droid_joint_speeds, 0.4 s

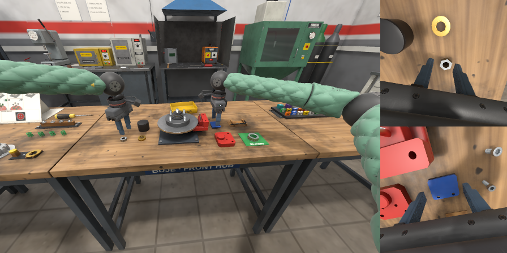R joints 97 46 -91 100 96 -93 -35, 798 -214 44, 0 0 -100, 100 -1 0, 72. L joints 124 47 -122 112 -72 76 126, 719 236 59, 0 0 -100, -94 34 0, 39. Torso joints 478. Base. Head -6 31. Camera 151 -8 409, 85 -9 -53, -10 -99 0

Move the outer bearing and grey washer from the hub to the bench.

[0.00, 0.00, 0.00, 0.00, 0.00, 0.00, 0.00, 0.34, 0.06, -0.32, 0.12, -0.14, 0.21, 0.03, 0.30, 0.47, 0.002, 0.000, 0.000, 0.000, 0.00, 0.00]
